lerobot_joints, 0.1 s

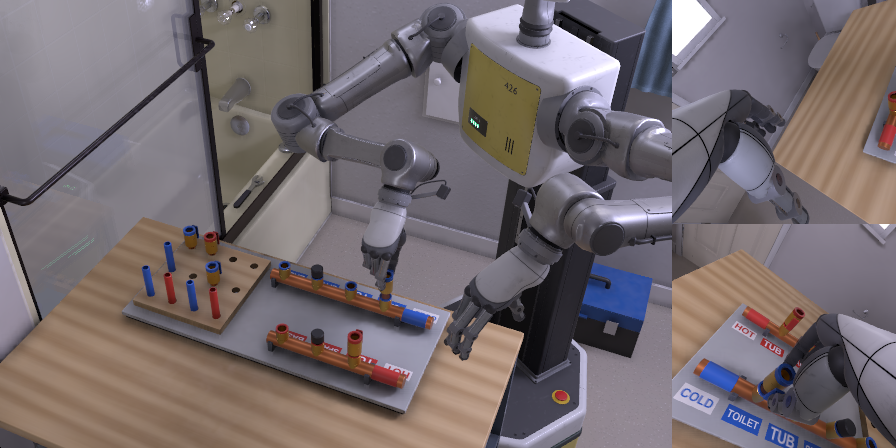R joints 67 21 -73 125 33 -90 78, 484 136 124, 1 3 -100, 85 53 2, 18, tips 15 27 134, 16 73 135, 7 49 68, -11 47 60. L joints 22 108 -12 106 -83 59 -159, 524 457 304, 0 0 -100, -100 0 0, 104, tips 9 10 133, 25 -112 135, 6 -113 135, -11 -113 131. Torso joints 702. Base. Camera 1162 1071 1230, -39 -66 -64, -86 52 0
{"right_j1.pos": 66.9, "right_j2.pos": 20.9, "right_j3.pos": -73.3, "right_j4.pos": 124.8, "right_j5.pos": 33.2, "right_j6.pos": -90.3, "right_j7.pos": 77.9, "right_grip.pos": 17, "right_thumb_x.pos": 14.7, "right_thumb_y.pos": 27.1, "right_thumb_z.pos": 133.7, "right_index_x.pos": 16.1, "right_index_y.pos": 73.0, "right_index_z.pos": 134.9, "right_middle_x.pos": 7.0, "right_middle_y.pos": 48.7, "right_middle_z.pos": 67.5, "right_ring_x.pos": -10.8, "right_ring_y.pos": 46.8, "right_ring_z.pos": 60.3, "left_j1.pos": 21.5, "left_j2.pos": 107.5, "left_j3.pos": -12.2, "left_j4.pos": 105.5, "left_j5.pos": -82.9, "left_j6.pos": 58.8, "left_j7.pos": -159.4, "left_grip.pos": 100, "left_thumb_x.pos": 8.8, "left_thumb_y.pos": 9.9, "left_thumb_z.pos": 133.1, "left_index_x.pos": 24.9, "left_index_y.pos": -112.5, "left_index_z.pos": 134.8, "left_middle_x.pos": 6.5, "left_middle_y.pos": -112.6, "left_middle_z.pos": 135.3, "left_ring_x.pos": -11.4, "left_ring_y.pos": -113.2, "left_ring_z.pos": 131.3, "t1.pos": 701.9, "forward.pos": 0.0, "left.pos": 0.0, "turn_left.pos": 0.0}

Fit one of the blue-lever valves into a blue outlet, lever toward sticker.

{"right_j1.pos": 66.8, "right_j2.pos": 20.8, "right_j3.pos": -73.4, "right_j4.pos": 124.8, "right_j5.pos": 33.1, "right_j6.pos": -90.3, "right_j7.pos": 78.0, "right_grip.pos": 2, "right_thumb_x.pos": 15.7, "right_thumb_y.pos": 68.1, "right_thumb_z.pos": 116.8, "right_index_x.pos": 23.9, "right_index_y.pos": 32.1, "right_index_z.pos": 114.9, "right_middle_x.pos": 7.1, "right_middle_y.pos": 49.2, "right_middle_z.pos": 67.9, "right_ring_x.pos": -10.8, "right_ring_y.pos": 46.9, "right_ring_z.pos": 60.4, "left_j1.pos": 21.5, "left_j2.pos": 107.5, "left_j3.pos": -12.2, "left_j4.pos": 105.5, "left_j5.pos": -82.9, "left_j6.pos": 58.8, "left_j7.pos": -159.4, "left_grip.pos": 100, "left_thumb_x.pos": 8.8, "left_thumb_y.pos": 9.9, "left_thumb_z.pos": 133.1, "left_index_x.pos": 24.9, "left_index_y.pos": -112.5, "left_index_z.pos": 134.8, "left_middle_x.pos": 6.5, "left_middle_y.pos": -112.6, "left_middle_z.pos": 135.3, "left_ring_x.pos": -11.4, "left_ring_y.pos": -113.2, "left_ring_z.pos": 131.3, "t1.pos": 701.8, "forward.pos": 0.1, "left.pos": -0.1, "turn_left.pos": 0.0}
